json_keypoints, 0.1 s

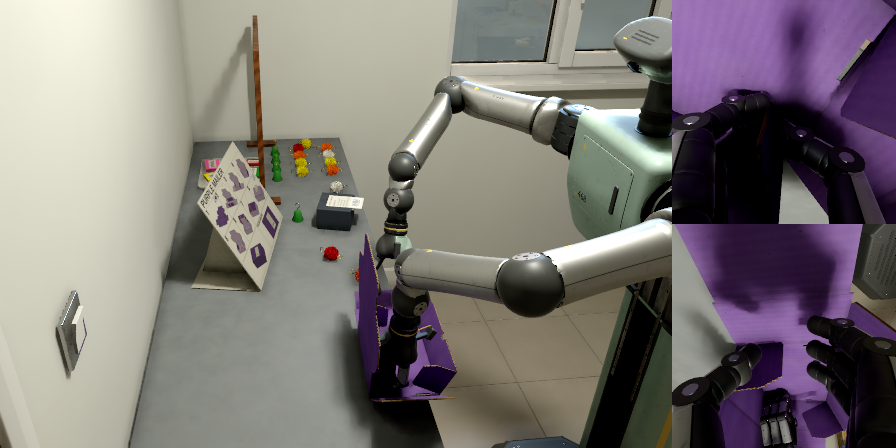R 506 -205 70, 11 34 -93, -99 9 -9, 39, tips 0 -29 145, 23 28 147, 0 27 147, -23 28 146. L 557 74 20, 12 -2 -99, -35 93 -6, 0, tips 0 -1 141, 23 -21 145, 0 -15 146, -23 -19 146. Base. Camera 805 1051 981, -11 -86 -49, -99 12 1
{"right": {"points": [492.7, -245.3, 181.9, 535.5, -207.4, 72.3, 476.9, -201.8, 67.2], "thumb": [0.0, -29.4, 145.3], "index": [23.0, 28.2, 147.1], "middle": [0.0, 27.4, 146.7], "ring": [-23.0, 27.7, 146.2]}, "left": {"points": [543.1, 76.9, 139.6, 553.6, 83.5, 19.8, 560.6, 64.8, 21.1], "thumb": [0.0, -0.8, 140.6], "index": [23.0, -20.7, 145.1], "middle": [0.0, -15.5, 145.8], "ring": [-23.0, -18.7, 146.2]}, "base": [0.0, 0.0, 0.000]}

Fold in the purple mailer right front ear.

{"right": {"points": [453.9, -262.9, 201.8, 499.2, -227.5, 92.4, 440.6, -221.8, 86.0], "thumb": [0.0, -29.4, 145.5], "index": [23.0, 28.3, 147.2], "middle": [0.0, 27.4, 147.0], "ring": [-23.0, 27.8, 146.1]}, "left": {"points": [545.6, 76.3, 125.7, 554.1, 86.0, 5.9, 561.2, 67.3, 6.6], "thumb": [0.0, -9.3, 136.5], "index": [23.0, -19.6, 146.7], "middle": [0.0, 1.5, 139.7], "ring": [-23.0, -19.1, 146.4]}}
